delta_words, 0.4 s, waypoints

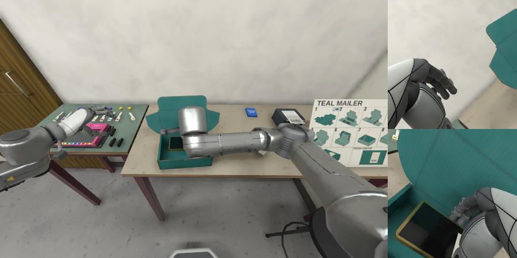R -31 459 409, -2 100 0, -7 0 100, 71, tips 11 6 134, 25 93 135, 6 93 135, -12 93 131. L -351 382 429, 30 77 57, -35 64 -68, 59, tips 12 -13 134, 25 -89 135, 7 -89 135, -11 -89 132. Base. Camera 1424, 0 69 73, 100 0 0

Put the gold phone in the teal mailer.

R left 10 tipaway 0 close 14t499525498i499487499m500491499r500497500 L right 1 tipaway 0 open 1t500500500i500500500m500500500r500500500 B500500500
